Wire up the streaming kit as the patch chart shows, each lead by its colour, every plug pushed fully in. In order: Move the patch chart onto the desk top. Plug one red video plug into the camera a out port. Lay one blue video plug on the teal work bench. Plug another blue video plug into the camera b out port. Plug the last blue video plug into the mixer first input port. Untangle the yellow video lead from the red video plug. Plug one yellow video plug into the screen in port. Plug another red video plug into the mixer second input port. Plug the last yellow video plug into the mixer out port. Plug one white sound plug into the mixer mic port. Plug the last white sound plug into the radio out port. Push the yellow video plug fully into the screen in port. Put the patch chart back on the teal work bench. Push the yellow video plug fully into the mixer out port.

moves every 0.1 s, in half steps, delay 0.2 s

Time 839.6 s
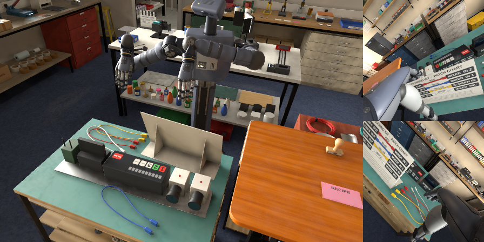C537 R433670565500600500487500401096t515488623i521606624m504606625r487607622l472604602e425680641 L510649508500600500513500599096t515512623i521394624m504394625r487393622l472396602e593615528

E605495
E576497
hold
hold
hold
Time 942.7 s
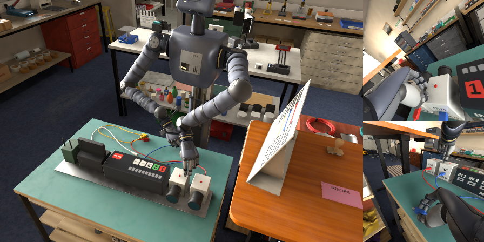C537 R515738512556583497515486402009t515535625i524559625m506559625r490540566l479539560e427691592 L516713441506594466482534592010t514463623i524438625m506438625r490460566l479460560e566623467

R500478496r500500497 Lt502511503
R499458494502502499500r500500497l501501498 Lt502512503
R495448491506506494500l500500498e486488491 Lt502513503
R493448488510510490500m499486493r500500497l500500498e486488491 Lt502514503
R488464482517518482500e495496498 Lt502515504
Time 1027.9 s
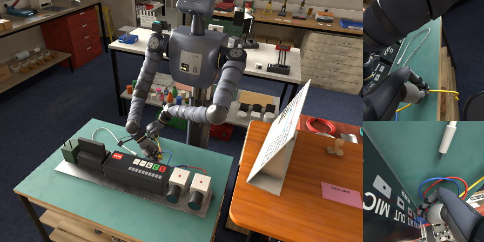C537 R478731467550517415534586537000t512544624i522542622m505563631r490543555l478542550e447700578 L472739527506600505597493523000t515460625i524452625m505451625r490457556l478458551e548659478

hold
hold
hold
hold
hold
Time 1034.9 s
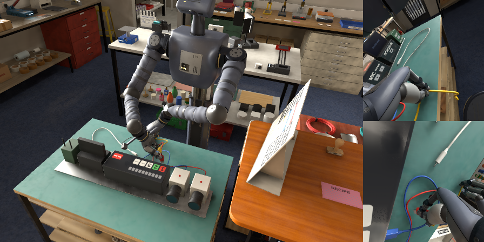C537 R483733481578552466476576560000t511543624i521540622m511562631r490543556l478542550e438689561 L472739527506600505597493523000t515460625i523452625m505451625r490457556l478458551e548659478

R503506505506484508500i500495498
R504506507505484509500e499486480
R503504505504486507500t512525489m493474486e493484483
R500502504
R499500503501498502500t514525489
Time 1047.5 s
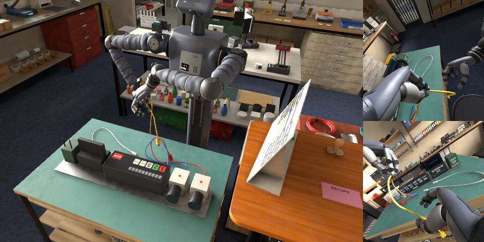C537 R457717558573533441437500422034t515522624i523571626m506571625r490540566l479540559e401640633 L461684535513598517598484514000t515460625i523452625m505451625r490457556l478458551e538625475

R528514476501500502500i500494500m500495500
R530516475t500504500m500496500
R526512477t501504499i500497499m500498499
R518508483t501513497i499493498m500494498r500501498l500500499
R510504493t500502500i500498500m500499500r500501500l500500501
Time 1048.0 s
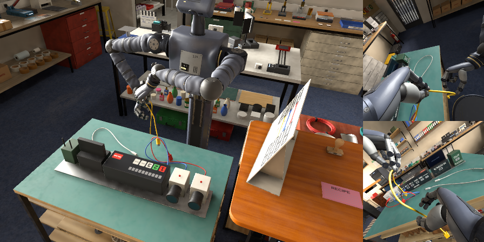C537 R463720553573534441437500422023t515527624i523565626m506566625r490540566l479540559e402646631 L461684535513598517598484514000t515460625i523452625m505451625r490457556l478458551e538625475

Rt501507498i500496499m500496499r500500498l500500499
Rt500494502i501504501m500503501r500500501l500499501
Rm500502501
Rt499498502i500498501m500498501
Rt499503500
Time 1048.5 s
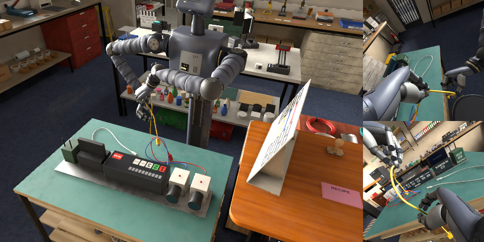C537 R465721551573534441437500422011t516535623i523560624m506562624r490540565l479539559e403650630 L461684535513598517598484514000t515460625i523452625m505451625r490457556l478458551e538625475

Rt500505500i500495500m500495500
Rt500505500i500494500m500495500
Rt500504500i500495500m500495500
Rt500504500i500494500m500495500
Rt500505500i500494500m500495500
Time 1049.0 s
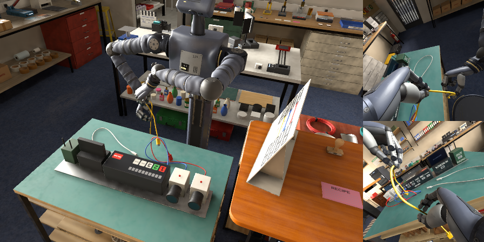C537 R465721551573534441437500422008t515535624i524558626m506559625r490540566l479539560e403649630 L461684535513598517598484514000t515460625i523452625m505451625r490457556l478458551e538625475

Ri500494500m500494500
Rt500506499i500493498m500494499
Rt500505499m500492498
Rt500508498i499496499m499495498
Rt500516495i497493498m499492496r500500498l500501498
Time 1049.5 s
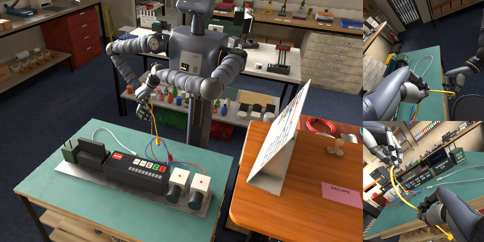C537 R465721551573534441437500422001t515537625i524552626m507554627r490540566l479539560e403649630 L461684535513598517598484514000t515460625i523452625m505451625r490457556l478458551e538625475

Rt501524491i496489496m498489493r500500497l501500497
Rt502526490i496488495m499488493
Rr500500497l501501497
Rr500500497l501500497
hold
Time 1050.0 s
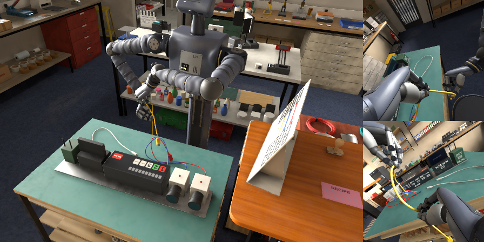C537 R465721551573534441437500422000t515538625i525549625m506552626r490540564l479539557e403649630 L461684535513598517598484514000t515460625i523452625m505451625r490457556l478458551e538625475

Rm497487493r500500497l500500498
Rl500500498
Rr499500497
Rl500501498
Rr500501498
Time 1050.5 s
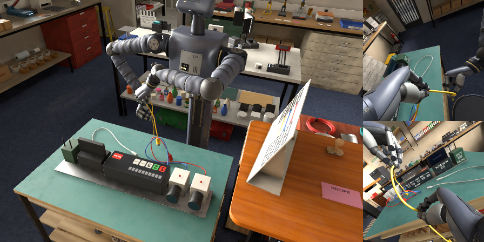C537 R465721551573534441437500422000t516539625i526550626m508553626r491540559l479539553e403649630 L461684535513598517598484514000t515460625i523452625m505451625r490457556l478458551e538625475

hold
Rl500501499
Rr499501499
hold
Rr499501499l500501500
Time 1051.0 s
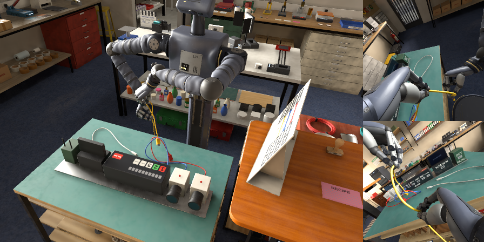C537 R465721551573534441437500422000t516539625i526550626m508553626r491541557l479541551e403649630 L461684535513598517598484514000t515460625i523452625m505451625r490457556l478458551e538625475

Rr500502499
hold
hold
hold
hold
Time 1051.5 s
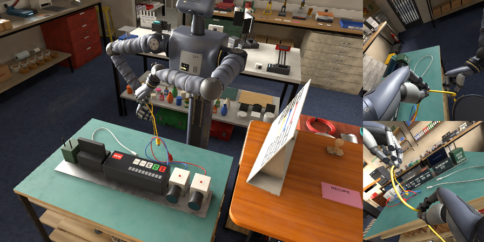C537 R465721551573534441437500422000t516539625i526550626m508553626r490543556l478542551e403649630 L461684535513598517598484514000t515460625i523452625m505451625r490457556l478458551e538625475

hold
L505516493
L510534485498498501500
L515544481
L515548478498498501500
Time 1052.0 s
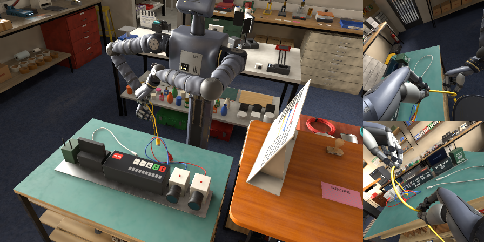C537 R465721551573534441437500422000t516539625i526550626m508553626r490543556l478542551e403649630 L461685535513598517598485514000t515460625i523452625m505451625r490457556l478458551e539626475

L517550477496498502500
L516550480496498502500
L515550478496498502500
L515550478498498501500
L516550475498496501500
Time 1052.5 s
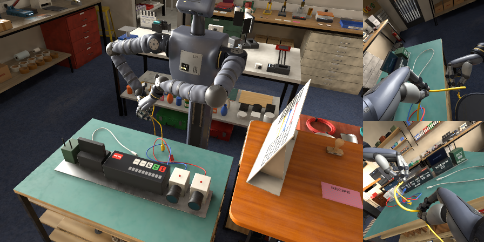C537 R465721551573534441437500422000t516539625i525549625m508553626r490543556l478542551e403649630 L465699528511598515598486516000t515460625i523452625m505451625r490457556l478458551e544634473

L517550477496496502500
L515544481
L510534485
L505518493498500501500
hold
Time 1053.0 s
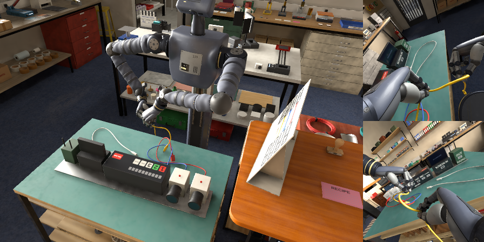C537 R465721551573534441437500422000t516539625i525549625m508553626r490543556l478542551e403649630 L469712523510599513597488519000t515460625i523452625m505451625r490457556l478458551e550641472

hold
hold
Lt502480492i498507497m501506496r500500501l500500501
Lt501494497i500497500m501496499r500501502
Lt500509499i501486501m501484500r500502505l500501504
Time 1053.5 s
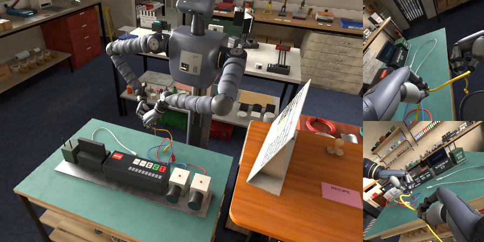C537 R465721551573534441437500422000t516539625i525549625m508553626r490543556l478542551e403649630 L470715521509599513597488519000t515460625i523452625m505451625r490457556l478458551e551643472

Lt500515500i502479502m500481501r500502509l501502505
Lt500516500i500481500m500481501
Lt500510500i499488499m500492500
Lt500503500i499497499m500498500r500500502l500500502
hold
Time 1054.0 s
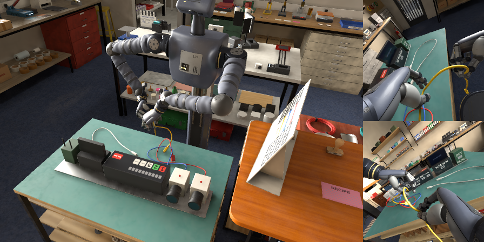C537 R465721551573534441437500422000t516539625i525549625m508553626r490543556l478542551e403649630 L470715521509599513597488519023t515472625i525434627m506433625r490459564l478460556e551643472

Lm500501500l500500502
hold
hold
Ll500501501
L501488502
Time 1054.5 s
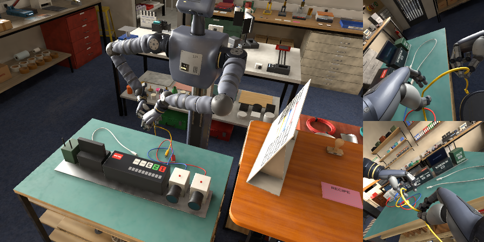C537 R465721551573534441437500422000t516539625i525549625m508553626r490543556l478542551e403649630 L470715521509599512597488519029t516475625i524431626m506431625r490459566l478460558e551643472

L501468502
L502450504l501500500
L504442503
L505442497
L509448491
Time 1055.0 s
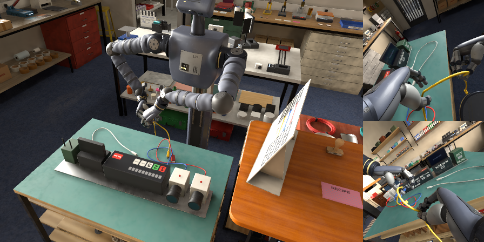C537 R465721551573534441437500422000t516539625i525549625m508553626r490543556l478542551e403649630 L470710521509599512597488519029t516475625i524431626m506431625r490459566l478461559e551639471

R497488499499498498500 L518454474
R490468498497494495500 L530462450
R483448498494490489500 L540470431t499500500
R478432498492488486500 L547476418
R475422495490488485500 L549478414
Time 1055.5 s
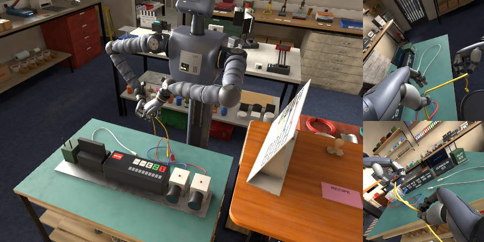C537 R464717551575532442439500421000t516539625i525549625m508553626r490543556l478542551e402646631 L474695516509599512597488519029t516475625i524431626m506431625r490459566l479461559e559629468

R471422493490488485500 L549478414
R473426487491490487500 L547480418500496500500
R473432478491492487500 L544484425497492499500
R475438470493492488500 L540488431496488500500
R476446463494494489500 L537492437495484503500
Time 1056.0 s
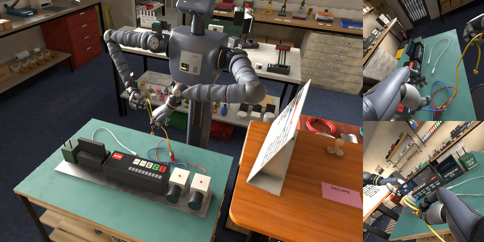C537 R457697549584518449448501415000t516539625i525549625m508553626r490543556l478542551e401630634 L487689493509599513597489520029t515475625i524431626m506431625r490459566l479461559e582623466

R477452458495496491500 L532494446491480505500
R476458451496498493500 L528498455489474506500
R474460448494500494500 L527502461489470506500
R475462445494502494500 L524506464488468504500
R475470445 L522506465488468504500
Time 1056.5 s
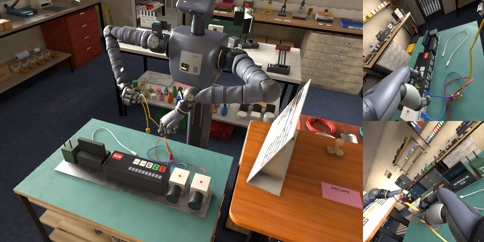C537 R451683540588508453453501412000t516539625i525549625m508553626r490543556l478542551e401626635 L496686477505600508593493535029t515475625i524431626m506431625r490459566l479461559e596622468

R474480452501504497500 L521506468489468506500
R471490463503506501500 L521506468488466507500
R472504477505508504500 L523504467488466507500
R470518487505510509500 L523504467488468507500
R467532497508512511500 L521506468488468507500
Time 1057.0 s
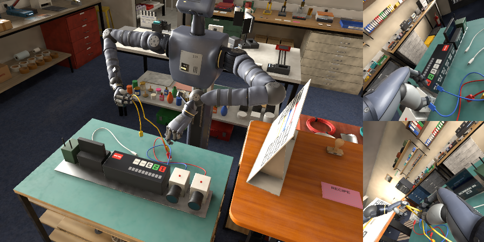C537 R443675525587504451451501413000t516539625i525549625m508553626r490543556l478542551e400629632 L502688466498600497576504565029t515475625i524431626m506431625r490459566l479461559e601626470

R466540505511514512500 L521506468488466507500
R466546509510516515500 L521506468487466505500
R465550512510516515500 L521506468488468504500e492506498
R465550512512516514500 L521506466489468506500
R467548511513516516500 L521506466488466507500
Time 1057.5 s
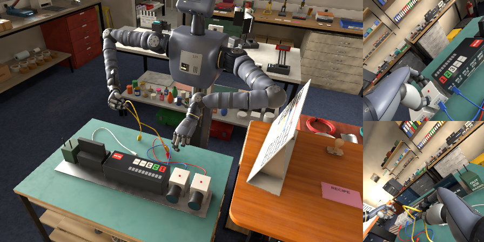C537 R435683524580516443442502419000t516539625i525549625m508553626r490543556l478542551e400629632 L508689457494599485554515583029t515475625i524431626m506431625r490459566l479461559e603631471

R467546511513516516500 L521508468487466505500
R467546511514516513500 L521508468488468504500
R469544510514516513500 L520506469489470506500
R469544510514516513500 L515504476491474505500
R469544510514514513500 L511502483492480502500
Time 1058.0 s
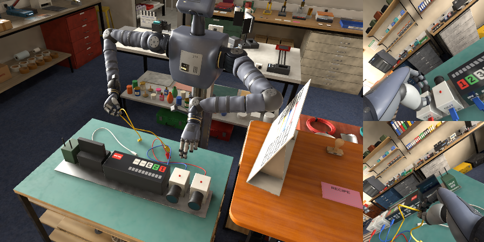C537 R424698527566535434429502430000t516539625i525549625m508553626r490543556l478542551e400630633 L514691446496596472522529593029t515475625i524431626m506431625r490459566l479461559e600634470

R469542510514514513500 L508502489494488501500
R469540510515516510500 L504502495498496501500
R471538509515516510500
R471538509516516512500 L500500500
R469540510517516511500
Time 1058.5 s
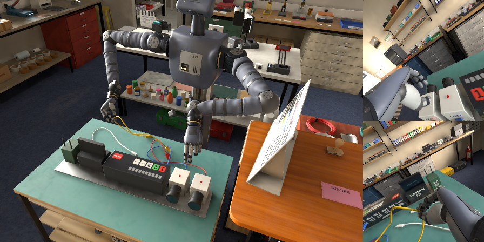C537 R416710529553549431420502440000t516539625i525549625m508553626r490543556l478542551e400632632 L517692442498594465506535594029t515475625i524431626m506431625r490459566l479461559e598636470

R469540510516516509500
R471540509515516510500
R471540509516518512500
R472536508515516510500
R477530508513512507500
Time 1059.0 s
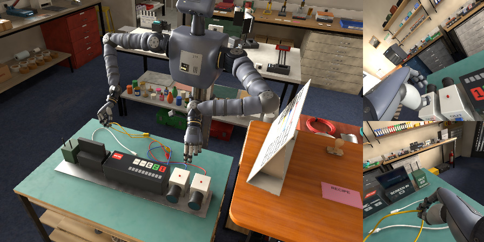C537 R407721532538564433412502453000t516539625i525549625m508553626r490543556l478542551e399636630 L517692442498594466506534594029t515475625i524431626m506431625r490459566l479461559e598636470

R485520506510508506500
R494508501
hold
hold
hold
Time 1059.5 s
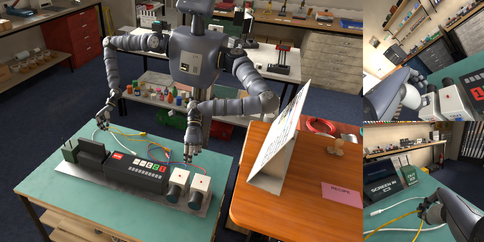C537 R401730534525574437407500463000t516539625i525549625m508553626r490543556l478542551e399640628 L517692442498594466506534594029t515475625i524431626m506431625r490459566l479461559e598636470

hold
R495490487494496497500
R489482472490490494500
R486476462486486491500
R484470454484484491500
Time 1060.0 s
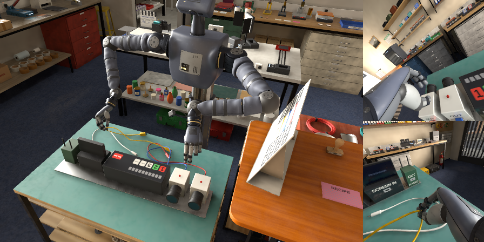C537 R400729532526572436408500462000t516539625i525549625m508553626r490543556l478542551e399640628 L517692442498594466506534594029t515475625i524431626m506431625r490459566l479461559e598636470

R484470454484484491500
R486472453485484490500
R487476459486486491500
R487476464487488493500e500516487
R487478464487488493500e495508478
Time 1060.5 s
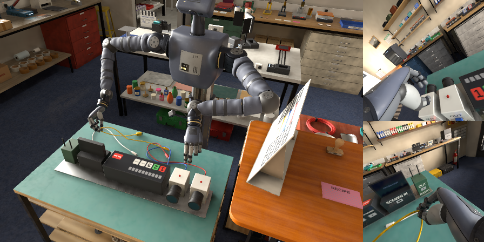C537 R397721520542560432414502448000t516539625i525549625m508553626r490543556l478542551e399642626 L517692442498594466506534594029t515475625i524431626m506431625r490459566l479461559e598636470

R483476464486488491500
R482476467488488490500
R479480473492488493500
R473482480493490495500
R473484487495494496500
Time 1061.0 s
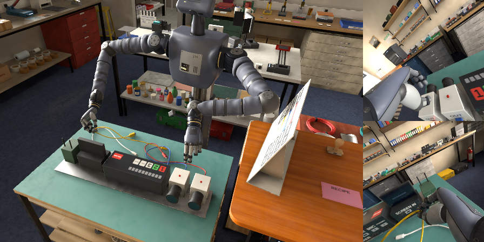C537 R393715511553549431420501440000t516539625i525549625m508553626r490543556l478542551e398644620 L517692442498594466506534594029t515475625i524431626m506431625r490459566l479461559e598636470

R470488495496498497500
R468490499496498497500
R464490501
R462492505
R461494507
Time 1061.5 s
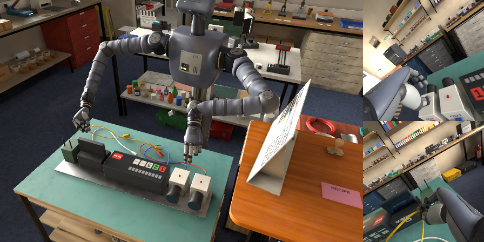C537 R385710507560543432425500434000t516539625i525549625m508553626r490543556l478542551e396643615 L517692442498594466506534594029t515475625i524431626m506431625r490459566l479461559e598636470

R461492507
R459492508
R461494507
R465494507
R480496504
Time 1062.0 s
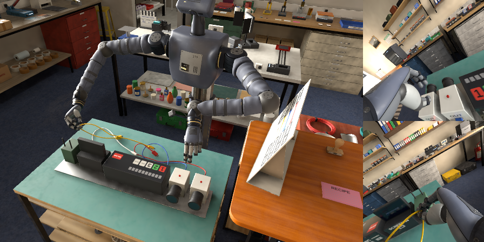C537 R374708509560543432425500434000t516539625i525549625m508553626r490543556l478542551e395642612 L517692442498594466506534594029t515475625i524431626m506431625r490459566l479461559e598636470

hold
hold
hold
hold
R489496506501502502500
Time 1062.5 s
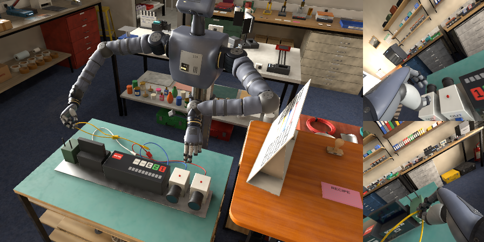C537 R369707510560543432425500434000t516539625i525549625m508553626r490543556l478542551e395642611 L517692442498594466506534594029t515475625i524431626m506431625r490459566l479461559e598636470

R479492511504502503500
R475490513505502504500
R475490513505504504500
R475490513505504504500
R475490513506502506500
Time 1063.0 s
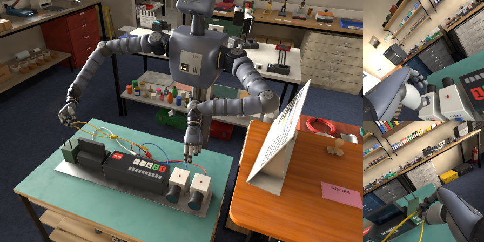C537 R366706512558546432424500435000t516539625i525549625m508553626r490543556l478542551e395641612 L517692442498594466506534594029t515475625i524431626m506431625r490459566l479461559e598636470

R477492512506502503500
R475490513506504503500
R475490513505504504500
R475490513505504504500
R476492515505504504500
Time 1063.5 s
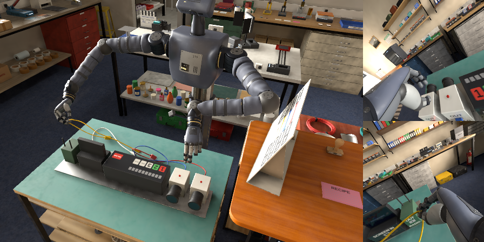C537 R359704515554551433422501437000t516539625i525549625m508553626r490543556l478542551e395638613 L517692442498594466506534594029t515475625i524431626m506431625r490459566l479461559e598636470

R475490513505504504500
R477490512505502504500
R477490512505502504500
R484494508
hold
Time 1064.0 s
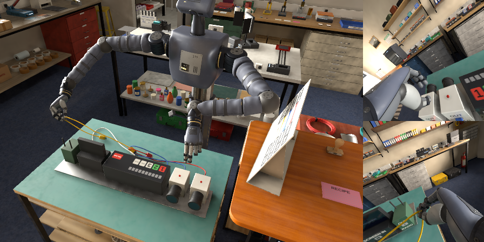C537 R353702518550556434420500440000t516539625i525549625m508553626r490543556l478542551e395636614 L517692442498594466506534594029t515475625i524431626m506431625r490459566l479461559e598636470

hold
hold
hold
hold
R510518497500498500500
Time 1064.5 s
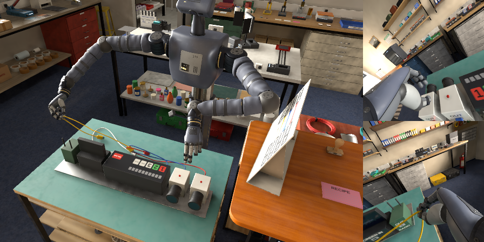C537 R350701520548558434420500440000t516539625i525549625m508553626r490543556l478542551e395635614 L517692442498594466506534594029t515475625i524431626m506431625r490459566l479461559e598636470

R520538494500496500500
R523548492502494499500
R525548491500494500500
R528548492499494498500
R530548493500494500500
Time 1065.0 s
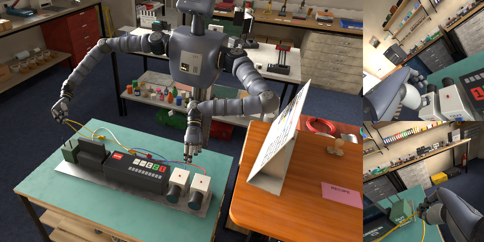C537 R354708519550558436421500438000t516539625i525549625m508553626r490543556l478542551e395639612 L517692442498594466506534594029t515475625i524431626m506431625r490459566l479461559e598636470

R531544495500496500500
R533540498500496500500
R534534500
R532530501
R533526503
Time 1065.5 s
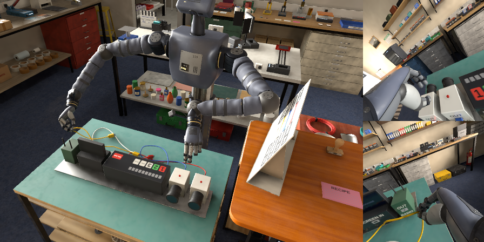C537 R362720517554558438425500434000t516539625i525549625m508553626r490543556l478542551e396645609 L517692442498594466506534594029t515475625i524431626m506431625r490459566l479461559e598636470

R536524503
R534522504
R531520506
R518512504
hold
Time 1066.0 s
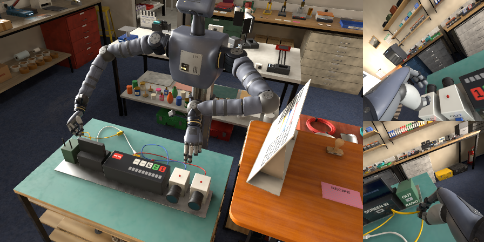C537 R370727517554558439425500434000t516539625i525549625m508553626r490543556l478542551e397649611 L517692442498594466506534594029t515475625i524431626m506431625r490459566l479461559e598636470

R502498499
hold
hold
hold
hold
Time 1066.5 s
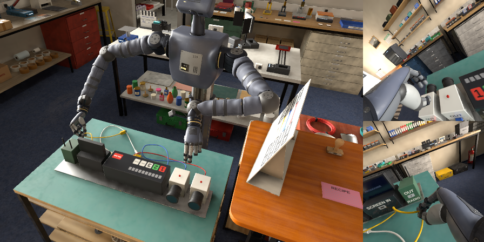C537 R374729518554558439425500434000t516539625i525549625m508553626r490543556l478542551e397649612 L517692442498594466506534594029t515475625i524431626m506431625r490459566l479461559e598636470

hold
hold
hold
hold
hold
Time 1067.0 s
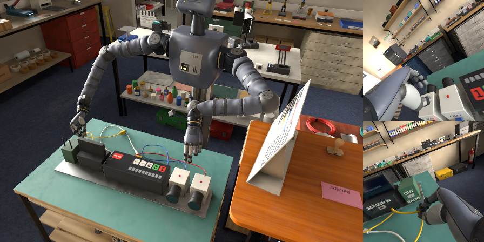C537 R374729518554558439425500434000t516539625i525549625m508553626r490543556l478542551e397649612 L517692442498594466506534594029t515475625i524431626m506431625r490459566l479461559e598636470

hold
hold
hold
hold
hold
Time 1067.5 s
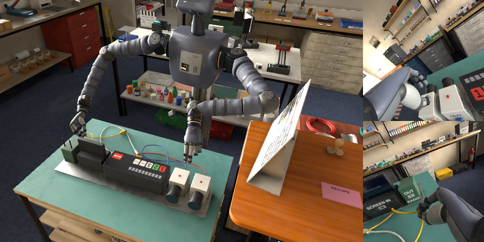C537 R374729518554558439425500434000t516539625i525549625m508553626r490543556l478542551e397649612 L517692442498594466506534594029t515475625i524431626m506431625r490459566l479461559e598636470

R506480499498498496500
R515458499494496492500
R522436499490494490500
R527424499487492489500
R529418498486492487500
